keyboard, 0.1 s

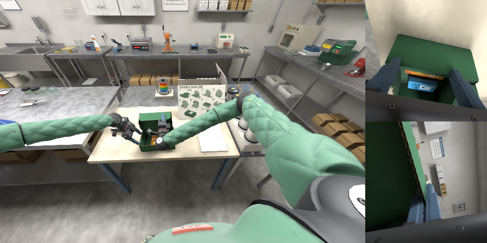R -131 548 624, -9 -15 98, 1 -99 -15, 2. L -308 685 541, 48 88 4, -8 0 100, 80. Base. Camera 769, 0 69 72, 100 0 0

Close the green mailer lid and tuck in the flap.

R> f3 w1 i4 x2
